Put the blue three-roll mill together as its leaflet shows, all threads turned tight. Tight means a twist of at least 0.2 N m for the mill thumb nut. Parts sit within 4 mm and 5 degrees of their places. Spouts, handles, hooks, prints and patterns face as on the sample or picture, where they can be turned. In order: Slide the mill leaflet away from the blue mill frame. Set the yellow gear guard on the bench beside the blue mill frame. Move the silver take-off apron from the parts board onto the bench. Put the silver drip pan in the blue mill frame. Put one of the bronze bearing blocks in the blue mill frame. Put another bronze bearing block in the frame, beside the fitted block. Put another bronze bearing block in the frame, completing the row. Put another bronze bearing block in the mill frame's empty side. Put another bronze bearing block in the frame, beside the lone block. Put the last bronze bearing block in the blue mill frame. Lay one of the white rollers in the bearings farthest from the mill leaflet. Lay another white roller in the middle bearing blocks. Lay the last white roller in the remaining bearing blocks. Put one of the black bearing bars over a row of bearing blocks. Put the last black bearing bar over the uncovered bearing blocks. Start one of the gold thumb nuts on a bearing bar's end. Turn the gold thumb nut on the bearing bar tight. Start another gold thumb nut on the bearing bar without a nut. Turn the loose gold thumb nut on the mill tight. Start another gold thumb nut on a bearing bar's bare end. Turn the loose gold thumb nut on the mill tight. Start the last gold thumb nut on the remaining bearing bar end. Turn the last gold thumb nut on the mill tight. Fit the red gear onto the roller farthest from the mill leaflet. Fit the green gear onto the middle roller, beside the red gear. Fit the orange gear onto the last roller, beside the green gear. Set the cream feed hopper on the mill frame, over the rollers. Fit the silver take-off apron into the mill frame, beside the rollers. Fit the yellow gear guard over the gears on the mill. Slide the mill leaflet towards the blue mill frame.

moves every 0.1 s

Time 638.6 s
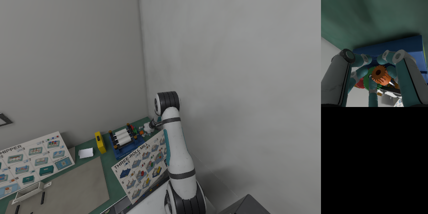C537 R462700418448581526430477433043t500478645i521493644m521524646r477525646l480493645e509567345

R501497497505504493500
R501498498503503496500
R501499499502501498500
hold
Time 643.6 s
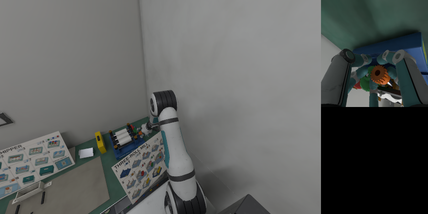C537 R460700417453583531427484434044t500478645i521493644m520525646r478527646l480493645e506564341

R512499507
R507498504
hold
R501499499
hold
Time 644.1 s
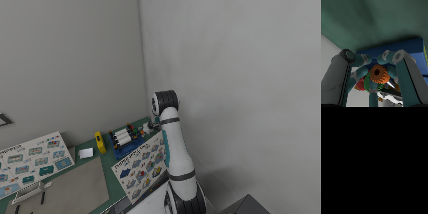C537 R462700418453583531427484434042t500478645i521493644m521524646r478526646l480493645e507564342

hold
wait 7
R500500499500500501500
R500500499500499502500
R499500499498498504500
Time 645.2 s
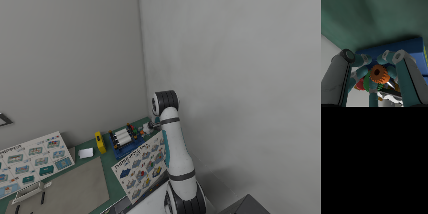C537 R462700418452582531427483434042t500478645i521493644m521524646r478526646l480493645e508564343

R498501498497498506500
R498502498497497507500
R497501498497497508500
R497500497498498506500
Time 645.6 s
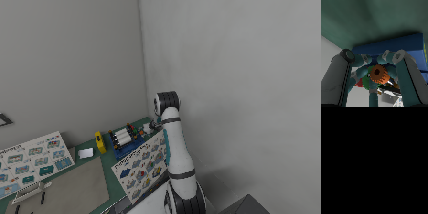C537 R460701417443578525432472432042t500478645i521493644m521524646r478526646l480493645e509567346

R496500496499498504500
R495500495
R495499495
R494499494
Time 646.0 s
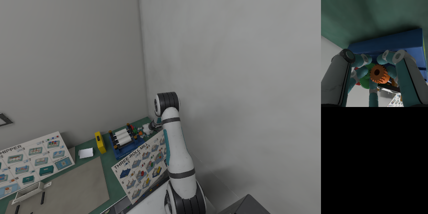C537 R458701416440576523434469431042t500478645i521493644m521524646r478525646l480493645e509568346

R493499494
R492499494
R492499494
R494499495
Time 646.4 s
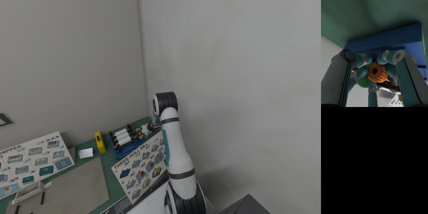C537 R455701414440576523434469431039t500478645i521493644m520521645r478522645l480493645e507567345

R496499496
hold
hold
hold
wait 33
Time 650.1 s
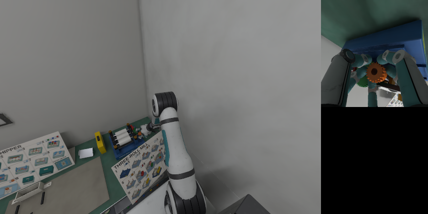C537 R454701413440576523434469431038t500478645i521493644m520521645r478521645l480493645e507567345

R499500498499499501500
hold
R499500499499497502500
R499500499498495503500
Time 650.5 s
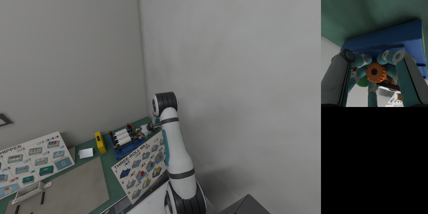C537 R454701413438575521436467430038t500478645i521493644m520521645r478520644l480493645e507568346

R499500499498494504500
R499500499497494504500
R499500500497494504500
R499501500497494504500
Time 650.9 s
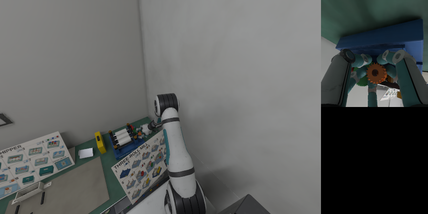C537 R454701413432572513444461427038t500478645i521493644m521521645r479520644l480493645e509572349

R499500499498494504500
R498500498498495503500
R498500498498497502500
R498500497499498501500
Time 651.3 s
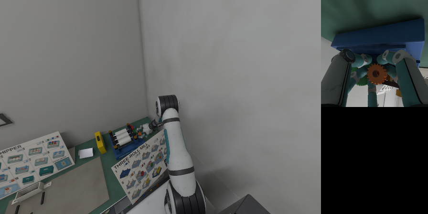C537 R453701413428569506451456425038t500478645i521493644m521521645r479519644l480493645e510575351

R497500497
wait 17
Rt500499500i501500500m497501499r501504501l499500500
R499500498t500492501i508498501m500506500r498508502l492498501
R500500498t500482502i517495502m504511501r494513503l483495502
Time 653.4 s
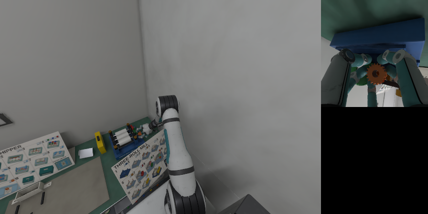C537 R453701413428569505452455424039t500476645i522493645m521522645r478519643l478493645e510575351

R500499499t500480502i520494502m506514502r493516503l480494502
R500500499m505511501r493517503
R500501500t500493500r493518503
R500501501r493518504
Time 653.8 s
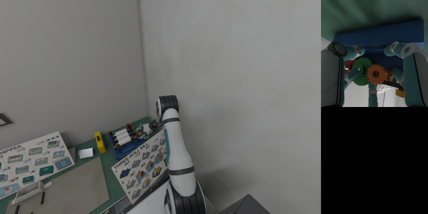C537 R454701414428569505452455425066t500456647i541487647m526535646r476527644l459487647e510576352

R499501501m500501500r494519504
R499501501r494519504
R501501501r499505500
R503500501r502495499
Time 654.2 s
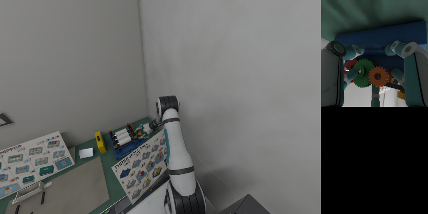C537 R454702415428569505452455424079t500456647i542487647m526536646r471545648l458487647e511577352

R503500502r503491499
R502500502
R502501502
R502501502r501495499
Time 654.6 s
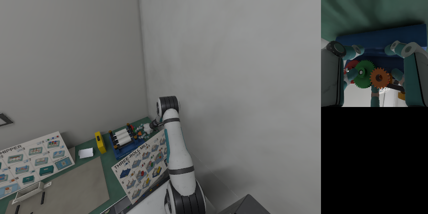C537 R454703416428569504452455424076t500456647i542487647m526536646r473541647l458487647e511577353

R502500502r501494499
Rr501492499
Rr501491499
Rr500489499
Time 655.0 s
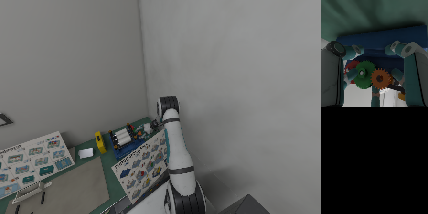C537 R455703416428569504453455424076t500456647i542487647m526536646r474541647l458487647e511578354

hold
R502500501r500488498
R503500502r500487498
R504500503r500486498
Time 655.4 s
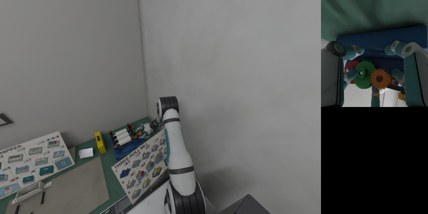C537 R455703416428569504453455424076t500456647i542487647m526536646r474541647l458487647e511578354

R507499504r500485497
R510498505500501500500r500484497
R511498506r501482496
R513497507r502479495
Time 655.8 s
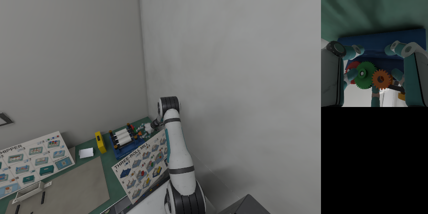C537 R457703417428570504453456423079t500456647i542487647m526536646r472545648l458487647e513578354

R513496507r503476494
R511496506t500502500i498500500m499499500r499488497l502501500
Rt500505500i495501500m497496500r498495498l505502500
R508496503t500509500i492503500m495493500r496499498l509503500
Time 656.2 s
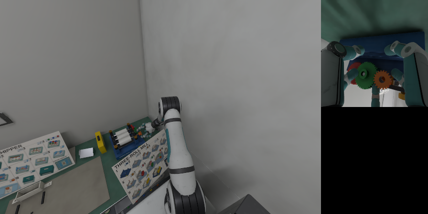C537 R459703418429570504453457423082t500458647i540487647m526535646r467551648l460487647e514578354

R505495501t500510500i490503500m494492500r495500498l511503500
R500498498t500511500i489504500m493491500l511503500
R498498497t500511500i488504500m500501500l511503500
R498498497t500501499i499500499m499499499r503496500l502501499
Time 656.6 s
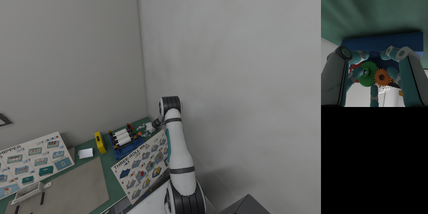C537 R459702418428569505452456424068t500470647i529491647m521527647r463550646l472491647e514578354

R498498497t500499499i499500498m498498498r506492500l502501498
R499498497l500500498
Rt500504499i495502498m494494498r506492499l505502498
Ri496502499m495495499
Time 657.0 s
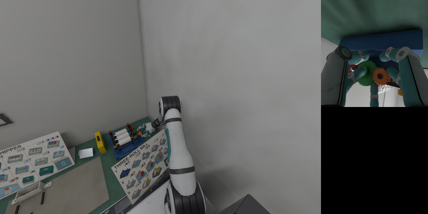C537 R459702417428569505452455424060t500470646i527491645m520525645r469542646l474492645e513577353

R500498499
Rl502500500
Rt500501500i499500500
Rr501499500
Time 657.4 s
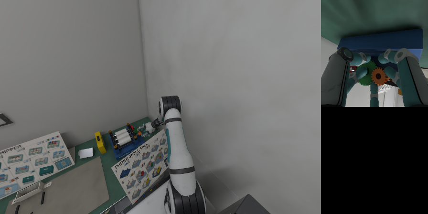C537 R459701417428569505452455424052t500474645i524493644m517522645r471539646l478493644e513577353

Rt500501500i499500500l501500500
Rt500501500m498498500
Ri499500500
Rt500501500i499500500r501499500l501501500
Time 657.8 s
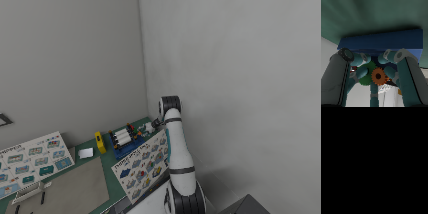C537 R459701417428569505452455424050t500475645i523493644m517522645r472538646l479493644e513577353

Rt500501500i499500500m497498499
Rt500501500i499500500l501501500
Rt500501500i499501500r501499500l501500500
Rt500501500i499501500l501500500
Ri499501500m498498499l501500500
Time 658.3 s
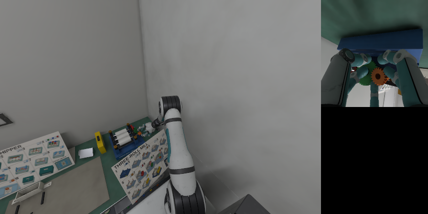C537 R459701417428569505452455424047t500477645i521493644m516521645r473537646l480494644e513577353

Rt500501500i499500500r501499500l501500500
Ri499500500m497498499
Rt500501500i499500500l501500500
Ri499500500r501499500
Rt500501500i499500500
Rm497498499l501501500
